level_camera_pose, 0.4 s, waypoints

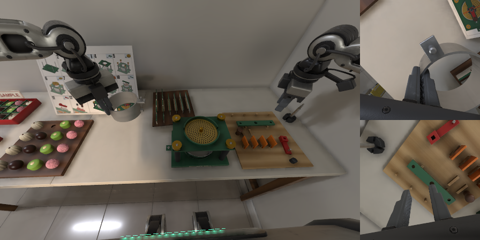R 375 300 337, 12 99 11, -53 16 -83, 30. L -245 290 297, 0 100 1, 71 0 71, 3. Base. Camera 1294, 0 75 66, 100 0 0
R594575334512599511447516417030 L439572324500600501571500571003 B500500500

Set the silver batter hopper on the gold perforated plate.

R620576344513599504491505401030 L467562315500600501570499571000
